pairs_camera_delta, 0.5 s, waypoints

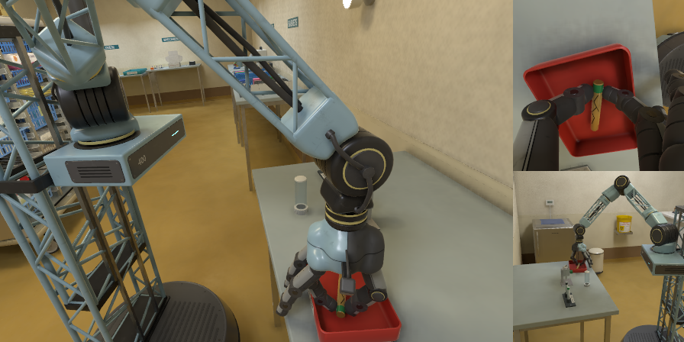R 147 230 496, 9 90 43, -96 -5 29, 9, tips 0 -19 176, 30 98 175, 0 14 178, -30 95 176. Camera 462, -8 -90 -43

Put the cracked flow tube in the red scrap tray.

position x=+0 y=+0 z=+0 rotation rx=+0.0 ry=+0.5 rz=+0.2 grip=+4 thumb thumb_x=+0 thumb_y=-2 thumb_z=+0 index index_x=+0 index_y=+0 index_z=+0 middle middle_x=+0 middle_y=+1 middle_z=+0 ring ring_x=+0 ring_y=+0 ring_z=+0
